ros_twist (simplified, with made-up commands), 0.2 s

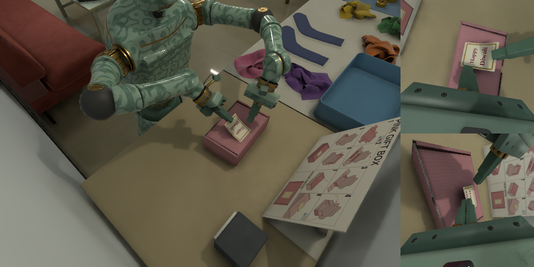R 566 -88 919, 69 28 -67, 69 1 72, 0. L 626 -36 917, 2 -53 -85, -100 -3 0, 0. Base. Camera 847 -544 1597, -39 41 -82, 76 65 -3

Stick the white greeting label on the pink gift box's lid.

right_twist: {linear: {x: -0.023, y: 0.001, z: -0.038}, angular: {x: 0.00, y: 0.00, z: 0.00}}
right_gripper: {position: 0.000}
left_twist: {linear: {x: 0.000, y: -0.093, z: -0.042}, angular: {x: 0.00, y: 0.00, z: 0.00}}
left_gripper: {position: 0.000}
cmd_vel: {linear: {x: 0.000, y: 0.000}, angular: {z: 0.00}}
